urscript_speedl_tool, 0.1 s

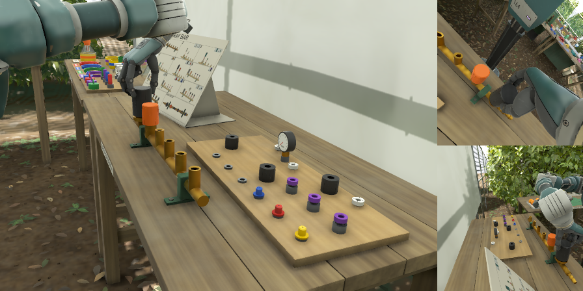R -199 226 1031, 1 100 -1, -77 0 -64, 44, tips 16 17 124, 24 77 126, 6 77 125, -10 43 56, -22 42 51. Base. Camera 369, 1 34 94, 100 -4 0

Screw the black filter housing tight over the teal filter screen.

speedl(in_tool([0.000, 0.003, 0.005, 0.04, -0.01, 1.96]), a=5)
rq_move(176)
set_thumb([0.000, 0.000, 0.000])
set_index([0.000, 0.000, 0.000])
set_middle([0.000, 0.000, 0.000])
set_ring([0.000, 0.000, 0.000])
set_little([0.000, 0.000, 0.000])
set_base([0.000, 0.000, 0.00])
